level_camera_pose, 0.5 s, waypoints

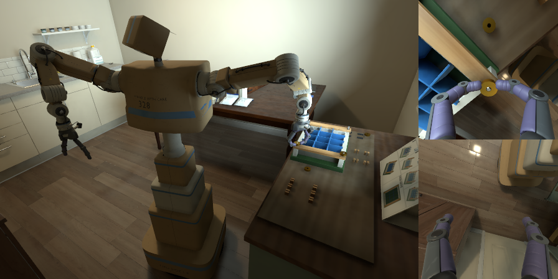R -679 565 910, 0 100 0, 96 0 -29, 126, tips 0 -74 146, 0 74 147. L 414 617 977, 1 100 0, -96 1 -29, 21, tips 0 20 129, 0 -18 129. Base. Camera 713, -3 49 87, 100 6 0
R330641477500600500596500471126t500500500i500500500 L604654494501600500404501471021t500500500i500500500 B500500500

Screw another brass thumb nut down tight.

R330641478 L603654495501600500425501434026t500504500i500497500
